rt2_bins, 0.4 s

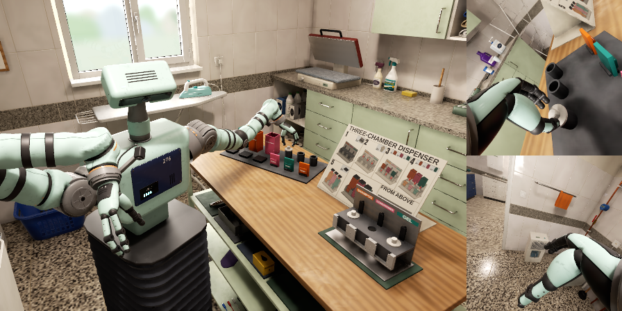R 349 -260 339, 43 20 -88, 59 -80 11, 81, tips 13 -10 103, 18 89 104, 3 90 105. L 68 821 85, 0 0 -100, -92 -38 0, 30, tips 13 -18 105, 18 -61 105, 3 -61 105. Base. Camera 853 -536 760, -59 69 -43, 77 64 -3

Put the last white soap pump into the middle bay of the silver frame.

0 128 128 128 128 128 128 0 128 128 128 128 128 128 128 128 128 128 128 119 128 128 128 161 128 128 128 128 128 128 128 128 128 128 128 128
